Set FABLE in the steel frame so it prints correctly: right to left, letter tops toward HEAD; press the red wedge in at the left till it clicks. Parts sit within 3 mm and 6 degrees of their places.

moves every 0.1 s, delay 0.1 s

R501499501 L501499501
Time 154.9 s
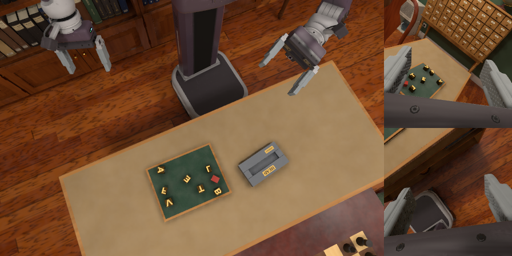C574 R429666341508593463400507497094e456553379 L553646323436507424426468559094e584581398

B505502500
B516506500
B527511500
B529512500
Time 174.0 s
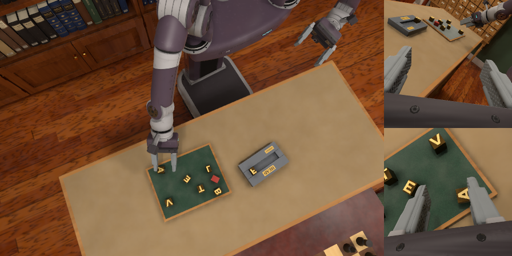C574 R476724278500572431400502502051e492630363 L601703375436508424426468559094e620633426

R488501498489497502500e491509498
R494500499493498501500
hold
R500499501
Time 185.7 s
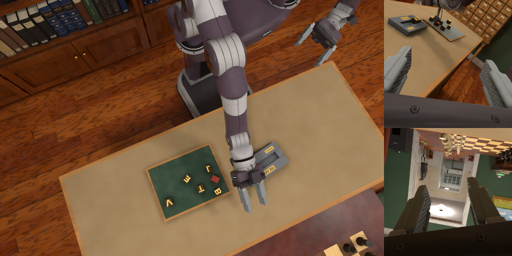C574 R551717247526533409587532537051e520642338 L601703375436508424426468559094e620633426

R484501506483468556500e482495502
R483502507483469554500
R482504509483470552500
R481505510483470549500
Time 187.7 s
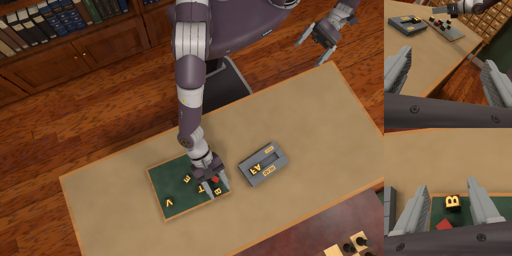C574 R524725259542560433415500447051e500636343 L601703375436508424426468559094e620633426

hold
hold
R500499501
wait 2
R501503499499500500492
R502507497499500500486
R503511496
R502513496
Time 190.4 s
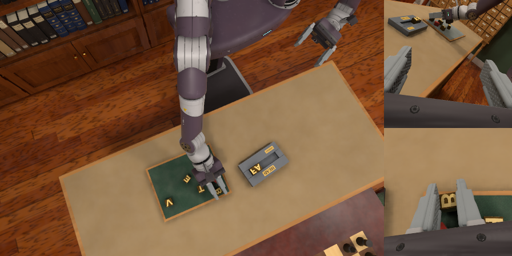C574 R525733257542560432415500447025e501643340 L601703375436508424426468559094e620633426

R506478504500494500500
R510481506500490500500
R514486508500486500500
R516491510500482500500
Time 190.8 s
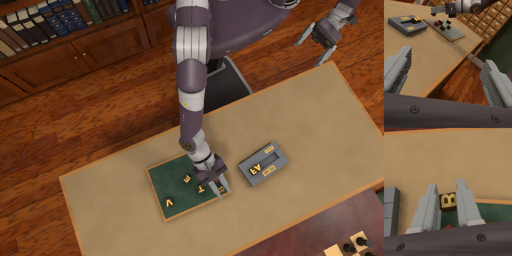C574 R528724258548560436420499440025e501636341 L601703375436508424426468559094e620633426

R518494512500481500500
R518495512500480500500
R519496513500480500500
R518497513501480500500
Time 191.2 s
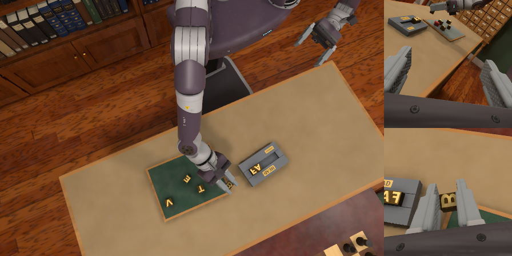C574 R535721263562560450438499422025e500634338 L601703375436508424426468559094e620633426

R518497513501481500500
R517498513500481500500
R517498513500480499500
R517499513500480499500
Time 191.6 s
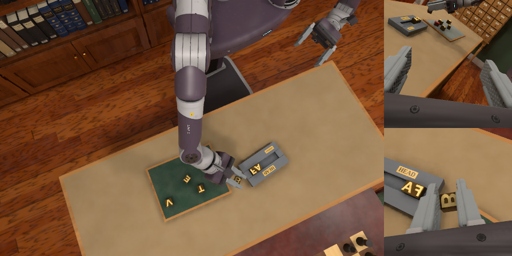C574 R543721268573560469462499408025e500635334 L601703375436508424426468559094e620633426

R517499513500481500500
R517500513500481500500
R517500513500481500500
R516501513500481500500
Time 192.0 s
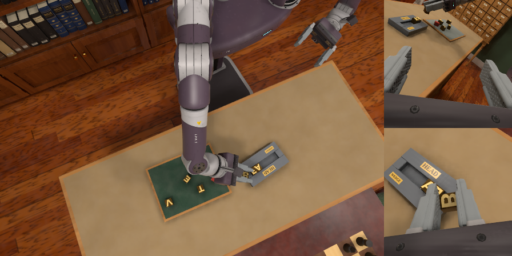C574 R550721273579560491489500401025e502638329 L601703375436508424426468559094e620633426

R515501513500481500500
R515502513500481500500
R515503513500481500500
R515504513500481500500
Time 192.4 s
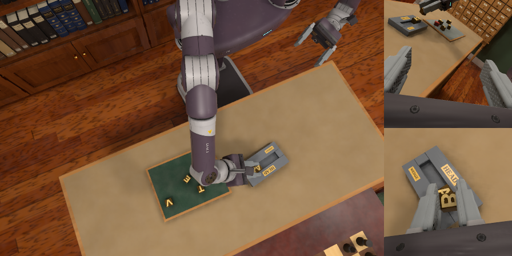C574 R555722278579560511514500401025e506643325 L601703375436508424426468559094e620633426

R515504513500481499500
R514505513500482499500
R512505511500484500500
R509504509500487500500
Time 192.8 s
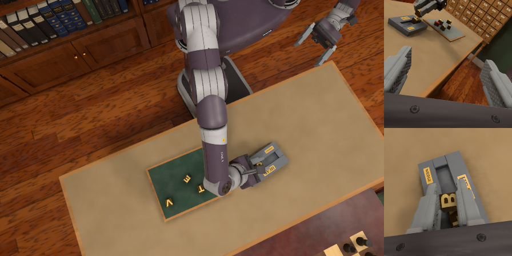C574 R562724284572560534543500410025e512650321 L601703375436508424426468559094e620633426

R506502506500492500500
R503500503
hold
hold
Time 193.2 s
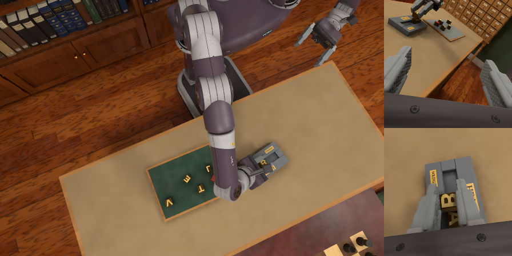C574 R565725286567560544555500416025e515654319 L601703375436508424426468559094e620633426

hold
R501500501
R503502502500499500500
R504505502
R503507502
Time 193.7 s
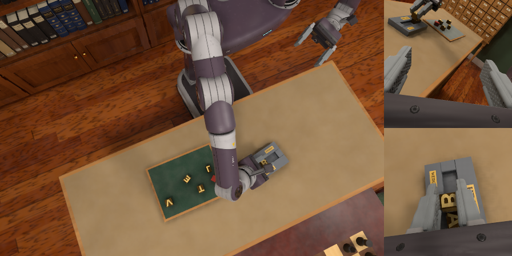C574 R566726287567560544555500417025e515655319 L601703375436508424426468559094e620633426

R501509501
R500510500
R499509500
R499508501
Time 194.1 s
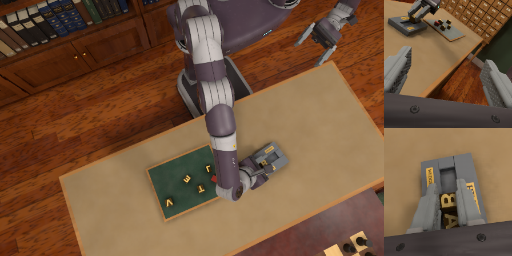C574 R567731287567560544555500417025e516658318 L601703375436508424426468559094e620633426

R499505500
R499504501
R499503501
R499502501
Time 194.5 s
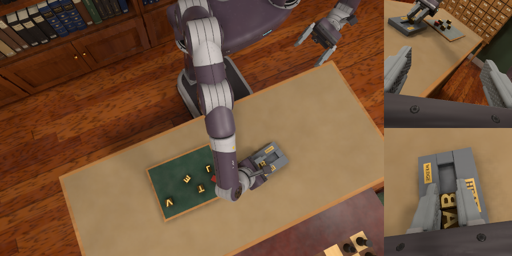C574 R567733287567560544555500417025e516660318 L601703375436508424426468559094e620633426

hold
hold
R500500501
R500499501500500500515
R500499501500500500509
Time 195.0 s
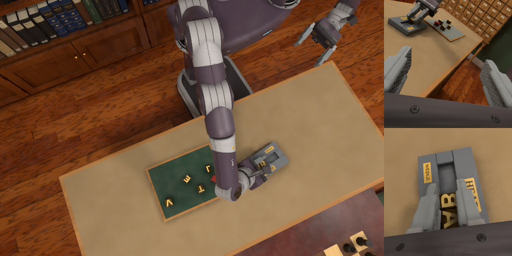C574 R567733286567560544555500417025e516661317 L601703375436508424426468559094e620633426

hold
hold
R500498501
R500494501
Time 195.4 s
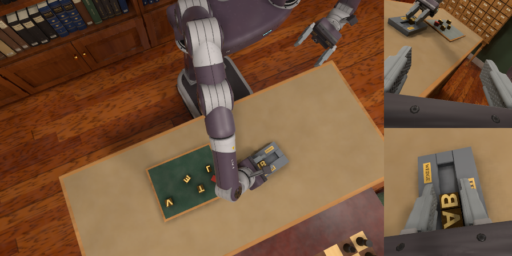C574 R567733287567560544555500417034e516661317 L601703375436508424426468559094e620633426

R499489501
R494483501
R488480501499501500508
R477480500499502500500
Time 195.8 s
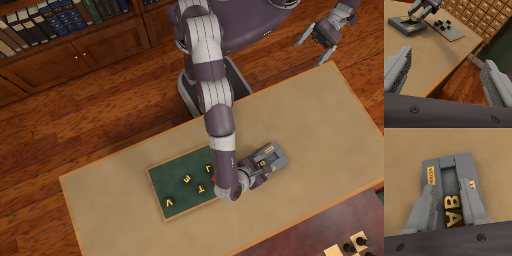C574 R565728287567560544555500416034e515657318 L601703375436508424426468559094e620633426

R466482499500503501506
R455486498500504501500
R449490497500505501503
R446495498500506501500
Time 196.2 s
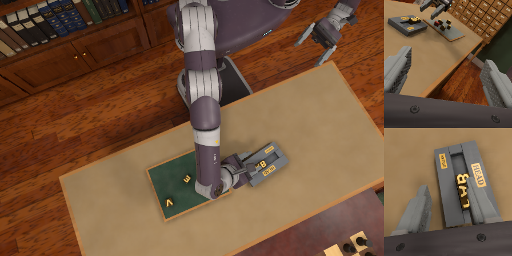C574 R550722285569561539550499413051e508649320 L601703375436508424426468559094e620633426

R446498498500506502500
R447503498500505502500
R450506498499505502500
R459508499500504501500
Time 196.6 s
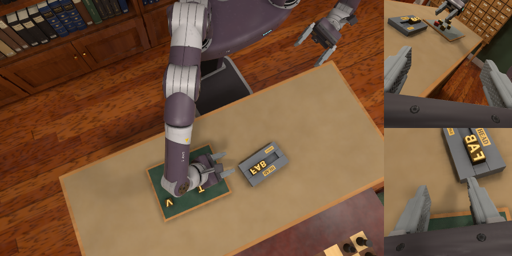C574 R531721284571562534543500410051e495647321 L601703375436508424426468559094e620633426

R469507499500503501500
R483504500
hold
R500500501
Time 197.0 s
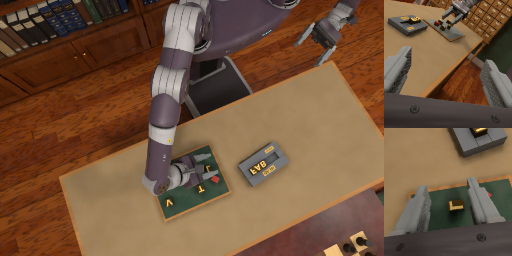C574 R518724283572562530539500408051e487649321 L601703375436508424426468559094e620633426

hold
R500500501500500500487
R501503500
R503507499500501500489
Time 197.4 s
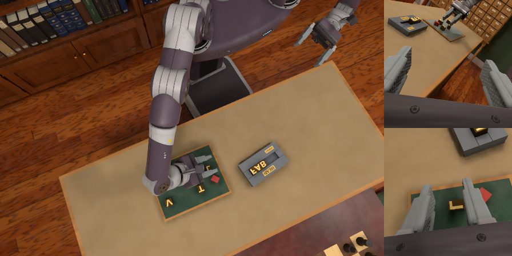C574 R518725283572563530539500408038e487649321 L601703375436508424426468559094e620633426

R503511499
R503511499499501500500
R502510500
R501509500500501500500
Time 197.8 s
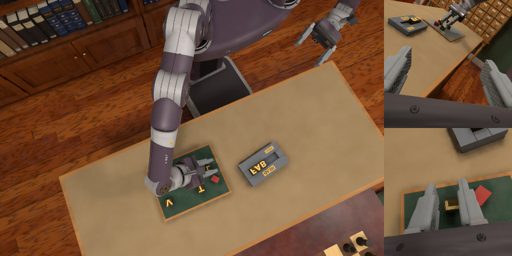C574 R519730282572563529538500407028e488652320 L601703375436508424426468559094e620633426

R500508501
R500507501
R500506501
R500504501
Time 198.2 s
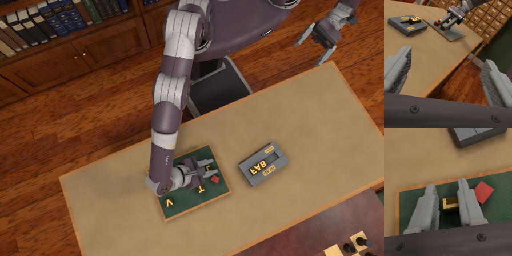C574 R519733282573562529537500407028e488655320 L601703375436508424426468559094e620633426

hold
R500500501
hold
hold
R500499501500500500472
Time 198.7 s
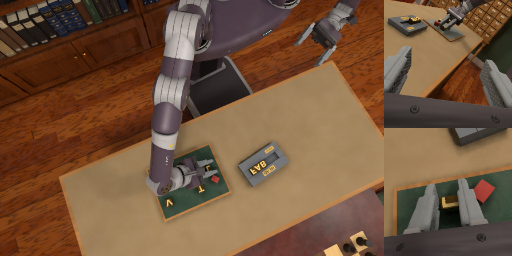C574 R519734282573563529537500407028e488656319 L601703375436508424426468559094e620633426

hold
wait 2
R500498501
R500492501
R501485501
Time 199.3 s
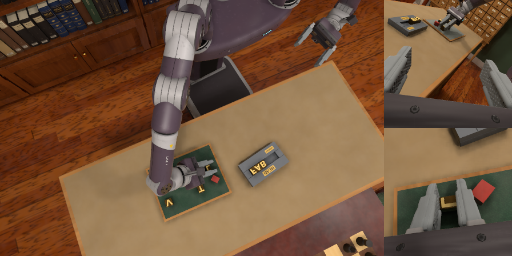C574 R519734282573562529537500407025e488656319 L601703375436508424426468559094e620633426

R505479502499499500500
R512475503500498500500
R524476504500497500500
R536480505500496500500
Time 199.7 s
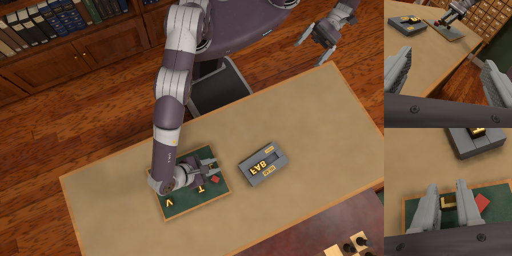C574 R523725282572563530538500408025e489650321 L601703375436508424426468559094e620633426

R548486507500495500500
R554491508500494499500
R556496508500493499500
R556500508500494499500
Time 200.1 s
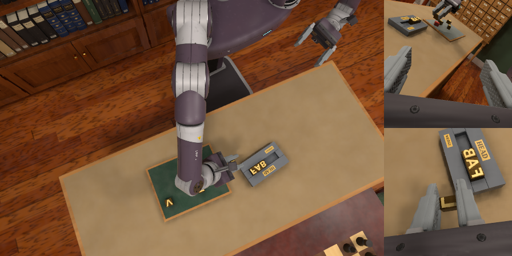C574 R543721285569563535546500411025e500645322 L601703375436508424426468559094e620633426

R555504508500494499500
R552507507500495499500
R543508506499496500500
R532507504499497500500
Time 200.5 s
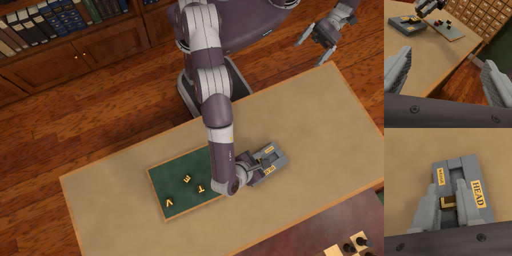C574 R565723289566563542554500416025e514648321 L601703375436508424426468559094e620633426

R517504503
hold
R500499501500500499500
hold
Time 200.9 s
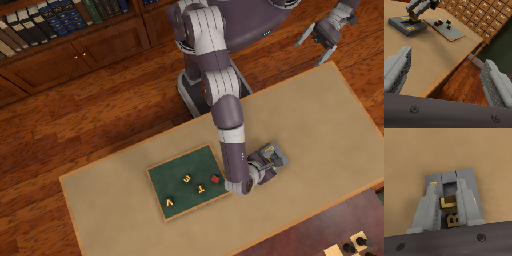C574 R571725290565563543555500417025e519650321 L601703375436508424426468559094e620633426

hold
R500502500
R500505501
R500509502
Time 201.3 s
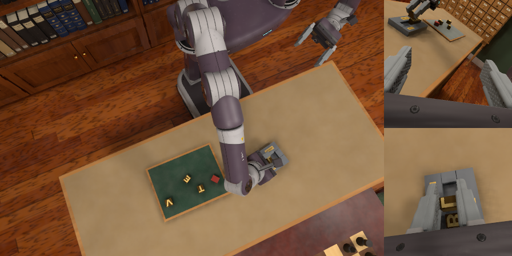C574 R571725290565563543555500417025e519651321 L601703375436508424426468559094e620633426

R500512502
R500512501
R499510500
R498509500
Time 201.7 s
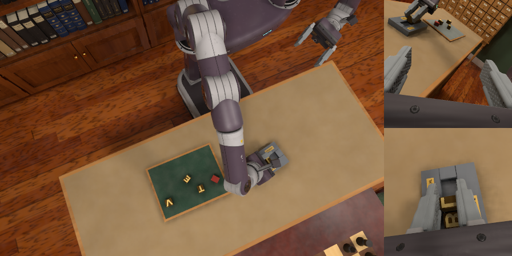C574 R571731290565563543555500417025e519654320 L601703375436508424426468559094e620633426

R498507500
R499505501
R499502501
R499501501
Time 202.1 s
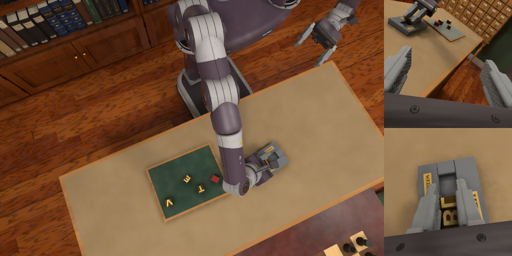C574 R571734289565562543555500417025e519657319 L601703375436508424426468559094e620633426

hold
hold
R500500501
R500500501500500500514
R500500501500500500510
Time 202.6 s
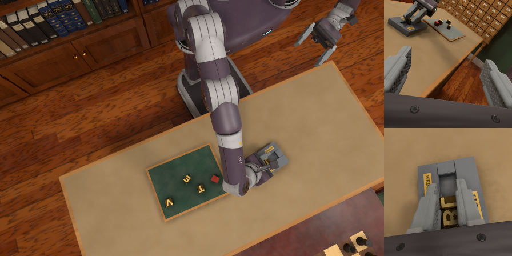C574 R571734289565562543555500417025e519657319 L601703375436508424426468559094e620633426

R500500501
hold
R500499501
R500495501
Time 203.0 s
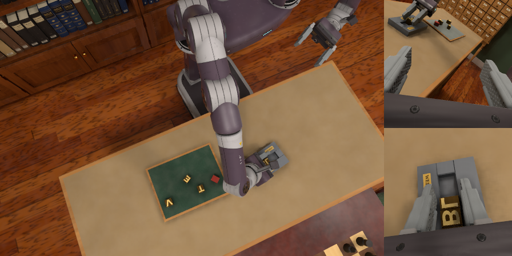C574 R571734289565562543555500417035e519658319 L601703375436508424426468559094e620633426

R499490501
R499484501
R499479501499500500506
R500473501
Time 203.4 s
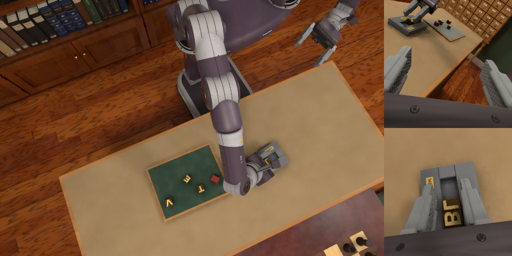C574 R571730289565562543555500417035e519655320 L601703375436508424426468559094e620633426

R500469501500500500506
R500467501
R500467501500500500504
R499472502
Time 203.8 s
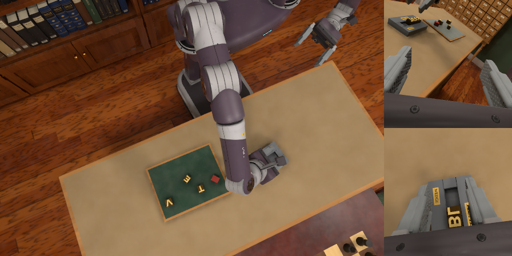C574 R571717289565563542555499416051e518646322 L601703375436508424426468559094e620633426

R499478501
R499487501
hold
hold
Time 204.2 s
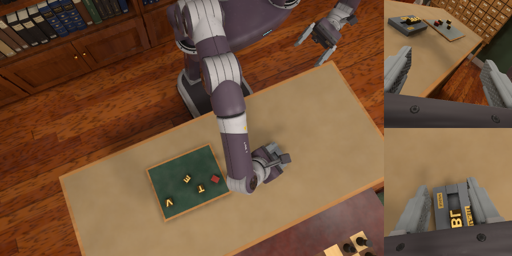C574 R571709289565563542555499416051e518640324 L601703375436508424426468559094e620633426

hold
R501499500
R504498500501502499500
R509497498503506498500
R515495496505511497500
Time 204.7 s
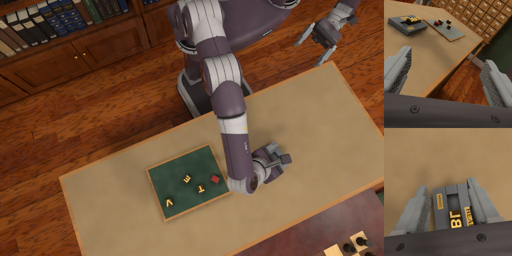C574 R572709289565563543555500416051e518641324 L601703375436508424426468559094e620633426

R522492494507515496500
R527490491509519495500
R530488487512524494500
R532487484516529493500
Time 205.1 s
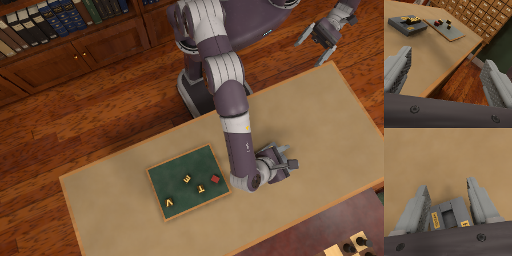C574 R579707287574557536540505409051e520640325 L601703375436508424426468559094e620633426

R532486480520533493500
R529487475524537492500
R524490471528541491500
R516494469533544490500
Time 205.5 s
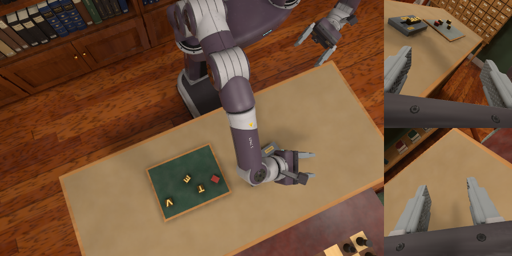C574 R593702280589544514501528404051e523639327 L601703375436508424426468559094e620633426

R507501469538546490500
R495509468542550489500
R475517465546556489500
R448524462550564489500
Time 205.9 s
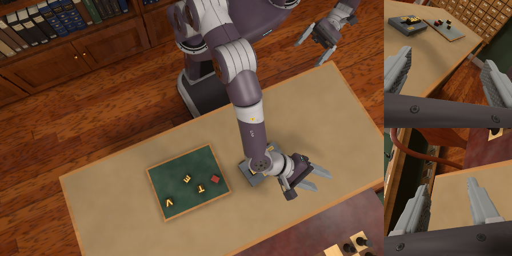C574 R599702266590536476457571445051e526636331 L601703375436508424426468559094e620633426

R421528466553572487500
R393525473553581482500
R370513483549588478500
R363500500545590474500
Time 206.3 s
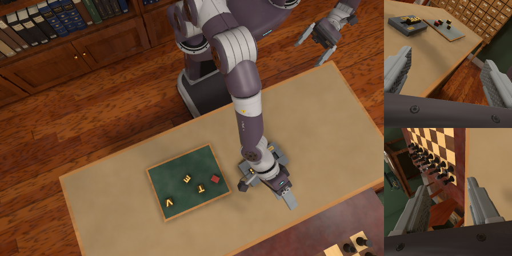C574 R569713250546562436480577560051e523629334 L601703375436507424426468559094e620633426

R373494523542590471500
R396491545540590467500
R425493556536589464500
R458504553530581462500
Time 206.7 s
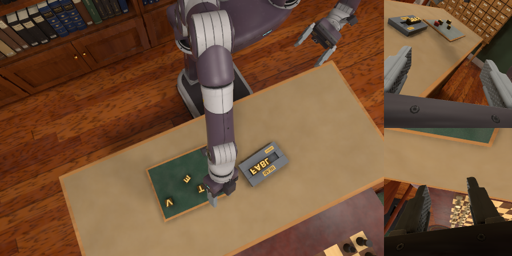C574 R518713256504590457588518545051e509616335 L601703375436508424426468559094e620633426

R481511539524573463500
R491510527521567465500
R494505518519562467500
R495499510517558468500
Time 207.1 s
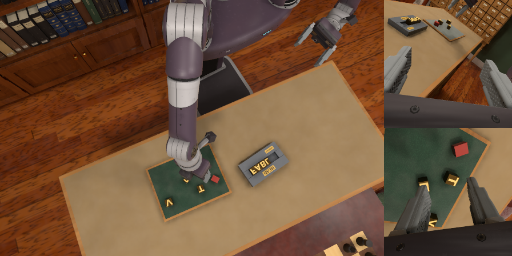C574 R506715272520596481583473451051e497614337 L601703375436508424426468559094e620633426

R494495504515553470500
R493492499514547472500
R491491495512541474500
R490491494509536477500
